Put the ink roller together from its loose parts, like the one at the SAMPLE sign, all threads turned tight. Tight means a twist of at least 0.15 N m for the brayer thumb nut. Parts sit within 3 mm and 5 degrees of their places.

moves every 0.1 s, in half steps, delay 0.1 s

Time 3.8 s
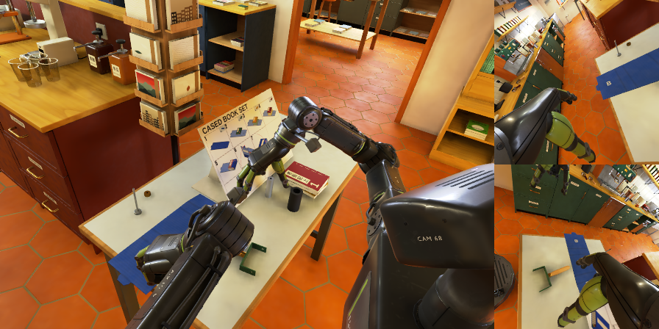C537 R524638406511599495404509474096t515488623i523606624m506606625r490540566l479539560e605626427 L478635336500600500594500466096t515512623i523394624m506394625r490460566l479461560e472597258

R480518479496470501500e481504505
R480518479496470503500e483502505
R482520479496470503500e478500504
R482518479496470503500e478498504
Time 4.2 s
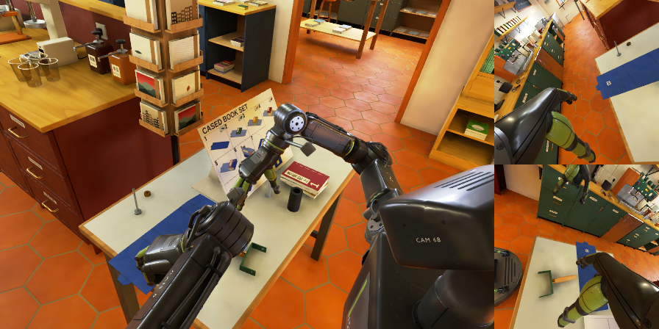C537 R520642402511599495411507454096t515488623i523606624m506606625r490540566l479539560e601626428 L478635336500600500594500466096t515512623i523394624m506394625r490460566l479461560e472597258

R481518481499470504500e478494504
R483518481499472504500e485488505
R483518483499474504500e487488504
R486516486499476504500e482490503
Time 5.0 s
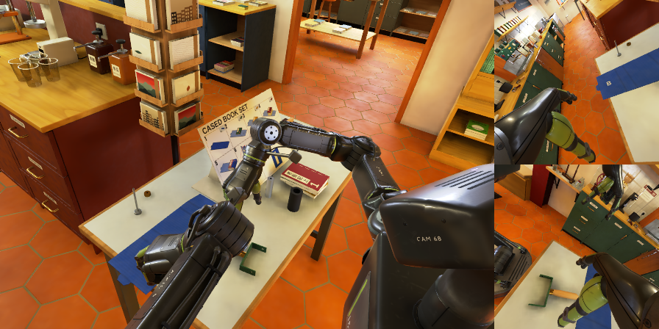C537 R512651396507600496438502421096t515488623i523606624m506606625r490540566l479539560e592623430 L478635336500600500594500466096t515512623i523394624m506394625r490460566l479461560e472597258

R491514493501482504500e492484503
R491512495501484504500e488484502
R493510497501486504500e490486502
R494510499501488504500e492488501
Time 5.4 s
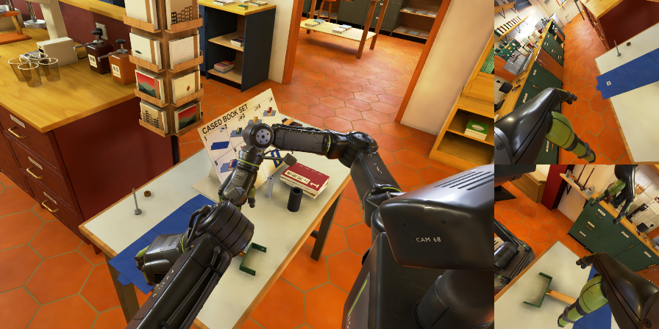C537 R510654395505600498449500414096t515488623i523606624m506606625r490540566l479539560e589620430 L478634336500600500594500466096t515512623i523394624m506394625r490460566l479461560e472597258

R496510501501488504500e492488501
R496508501503490504500e494490501
R496506501503492504500e498488502
R498506500501492504500
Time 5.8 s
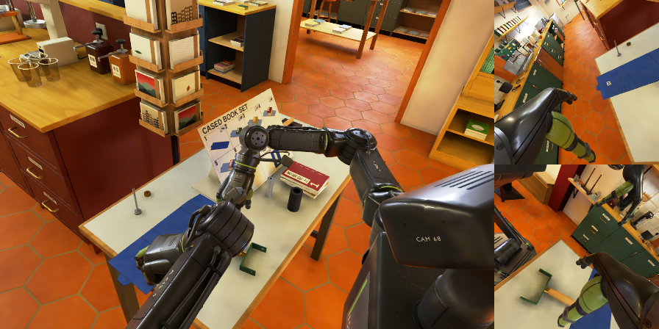C537 R508657396502600499456500410096t515488623i523606624m506606625r490540566l479539560e588617430 L478635336500600500594500466096t515512623i523394624m506394625r490460566l479461560e472597258

R500504502500494502500e496492501
R500504502502496500500e496492501
R498502500502496502500e496494501
Re498498500
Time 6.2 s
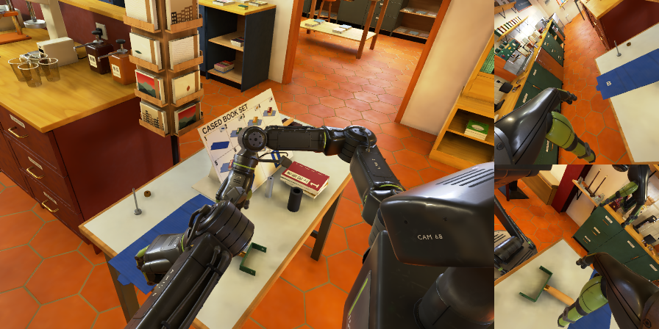C537 R508658397501600500460500408096t515488623i523606624m506606625r490540566l479539560e587615430 L478635336500600500594500466096t515512623i523394624m506394625r490460566l479461560e472597258

R502498498
R502498500
hold
hold
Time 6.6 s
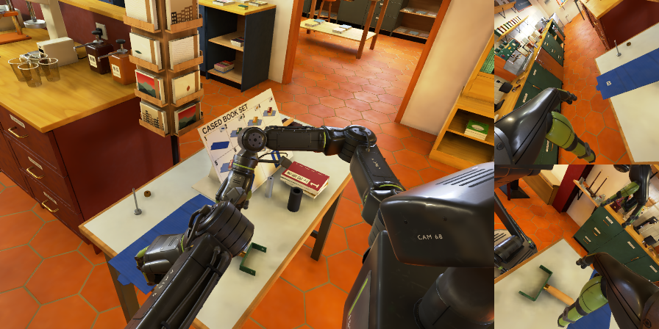C537 R508658397500600500460500408096t515488623i523606624m506606625r490540566l479539560e587615430 L478635336500600500594500466096t515512623i523394624m506394625r490460566l479461560e472597258

hold
hold
R501498496
R503496493
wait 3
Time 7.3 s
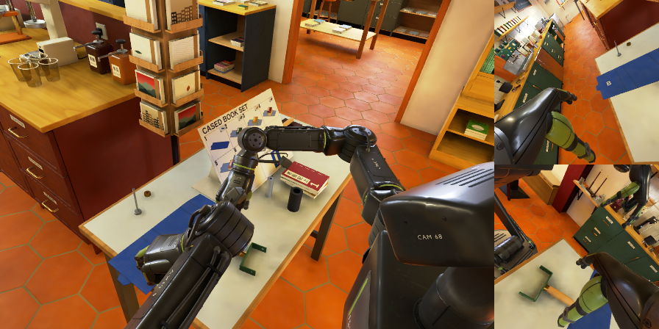C537 R508658397500600500460500408096t515488623i523606624m506606625r490540566l479539560e587615430 L478635336500600500594500466096t515512623i523394624m506394625r490460566l479461560e472597258

R500512498t500510501i500486501m500489500
R500530498t500512501i500485501m500488500
R502554498t500514501i500488500m500488500
R501566496t500512500i501489500m500488500
